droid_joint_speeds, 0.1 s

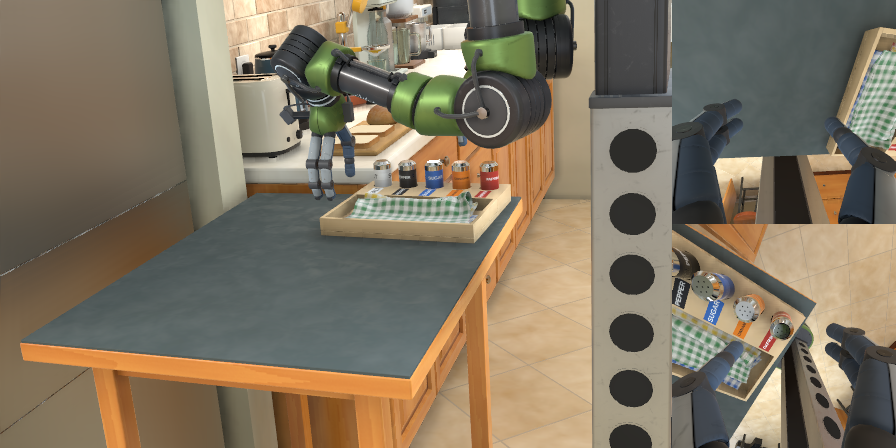R joints 74 -32 132 39 -107 81, 187 -361 147, 0 -5 -100, -83 -56 3, 92, tips 0 -55 145, 12 54 147, -12 54 147. L joints -16 -12 119 43 -93 111, 359 50 162, 0 -8 -100, -6 -99 8, 92, tips 0 55 146, 12 -53 147, -12 -54 147. Torso joints 807. Base. Camera -188 1393 525, 37 -88 -29, -93 -36 -9

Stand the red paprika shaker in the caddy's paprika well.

[0.05, 0.05, 0.25, 0.01, -0.06, 0.22, 0.27, 0.000, 0.000, 0.000, 0.000, 0.000, 0.000, 0.000, 0.000, 0.000, 0.00, 0.00, 0.00, 0.00, 0.00, 0.00, 0.27, 0.000, 0.000, 0.000, 0.000, 0.000, 0.000, 0.000, 0.000, 0.000, 0.000, 0.000, 0.000, 0.00]
